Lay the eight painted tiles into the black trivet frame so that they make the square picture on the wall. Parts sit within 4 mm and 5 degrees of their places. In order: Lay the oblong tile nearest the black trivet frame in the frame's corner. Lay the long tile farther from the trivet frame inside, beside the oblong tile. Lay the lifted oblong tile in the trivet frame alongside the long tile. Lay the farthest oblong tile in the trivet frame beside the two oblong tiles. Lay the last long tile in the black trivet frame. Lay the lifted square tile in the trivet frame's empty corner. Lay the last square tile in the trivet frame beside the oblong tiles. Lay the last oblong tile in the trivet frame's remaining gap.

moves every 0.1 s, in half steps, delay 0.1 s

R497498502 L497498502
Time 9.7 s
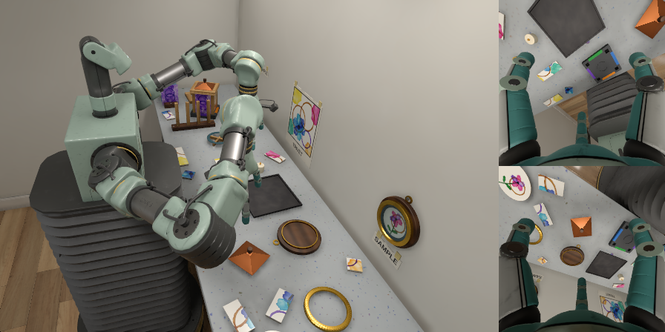C536 R500642406500600500471500596142t500418647i571541647m429541647e484609343 L505645493500600500529500404142t500582647i571459647m429459647e466597550

B499501496
B496504485
B492508469
B488512452
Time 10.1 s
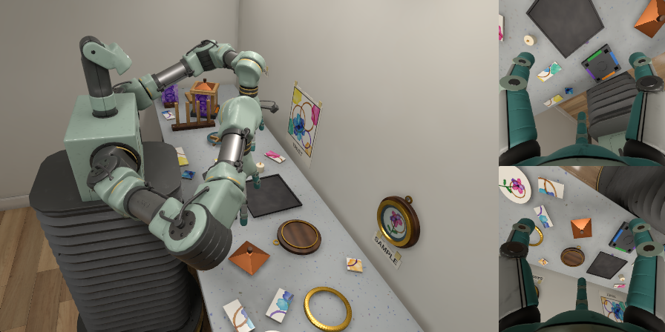C536 R498643405499600500474500596142t500418647i571541647m429541647e482609342 L505646491499600500527500404142t500582647i571459647m429459647e466597550

R491494501 B485516439
B483519430
B482520424
B481521422
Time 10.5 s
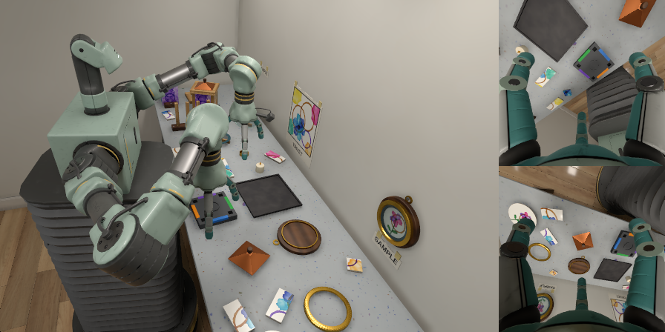C536 R479642393500600500490500600142t500418647i571541647m429541647e457609335 L501645476500600500510500400142t500582647i571459647m429459647e473597543

B482520424
B483519429
B485516438
B488513450
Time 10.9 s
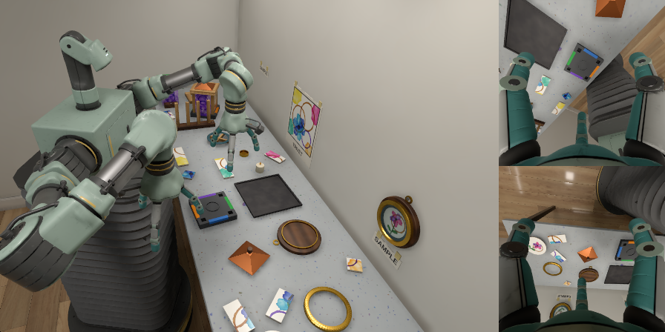C536 R456642383500600500511500599142t500418647i571541647m429541647e422609331 L494645461500600500489500401142t500582647i571459647m429459647e481597531

B491509466
B496505482
hold
hold
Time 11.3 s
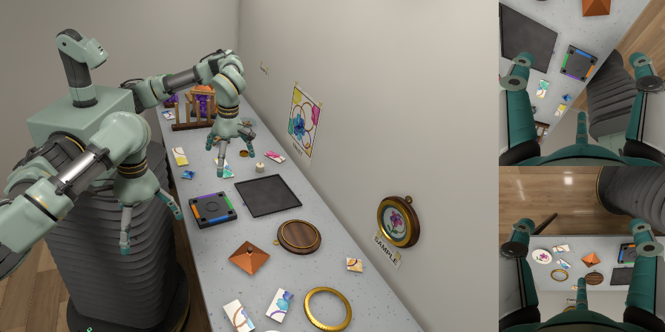C536 R446642381500600500519500598142t500418647i571541647m429541647e403609332 L491645455500600500481500402142t500582647i571459647m429459647e483597524

hold
hold
hold
hold
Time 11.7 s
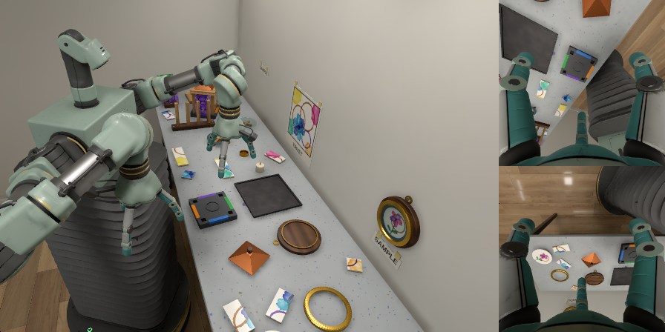C536 R447642381500600500519500598142t500418647i571541647m429541647e404609332 L491646455500600500481500402142t500582647i571459647m429459647e484597524

hold
hold
R512512499500506500500t500502500i499499500m501499500 L506506516500490500500t500498500i498501500m502501500
R528526498500512500500t500510500i492495500m508495500 L513514534500480500500t500490500i491505500m509505500
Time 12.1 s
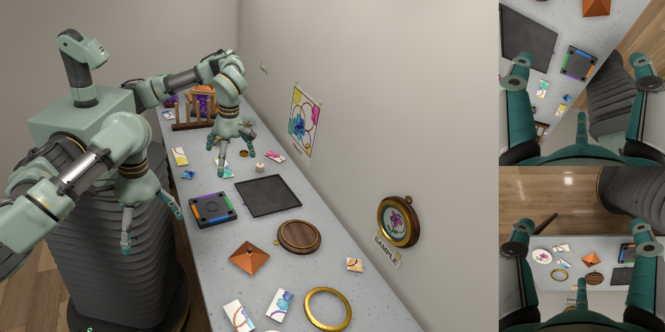C536 R447642381500600500519500598142t500418647i571541647m429541647e403609332 L491645455500600500481500402142t500582647i571459647m429459647e483597524

R553552493500522500500t500512500i490494500m510494500 L523526564500460500500t500488500i490506500m510506500
R574570492500530500500t500510500i491495500m509495500 L535538585500446500500t500490500i490506500m510506500
R590588488500536500500t500507499i491495499m509495499 L543548604500434500500t500493500i491505500m509505500
R598594488499538498500t500506500i491495500m509495500 L547554610500428500500t500494500i490506500m510506500
